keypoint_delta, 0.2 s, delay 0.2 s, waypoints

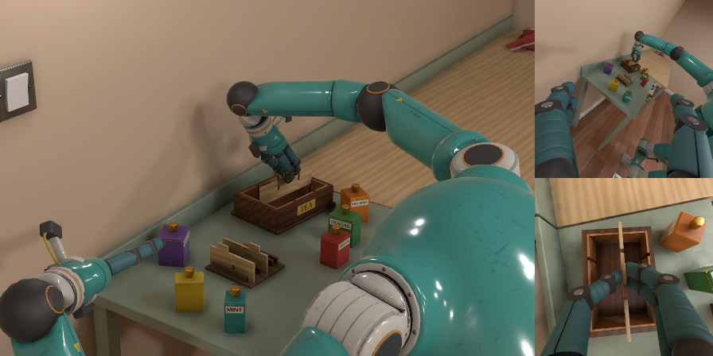R 50 821 1805, 39 86 32, 71 -6 -71, 0, tips 0 -8 145, 12 8 146, -12 8 146. L -214 617 1061, 19 27 94, 92 -38 -8, 126, tips 0 75 145, 12 -74 147, -12 -74 147. Base. Camera 918, 0 42 91, 100 -1 0

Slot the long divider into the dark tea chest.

R499532499502498501502497502t500529481i500474485m500474485 L500500500500500500500500500 B500500500
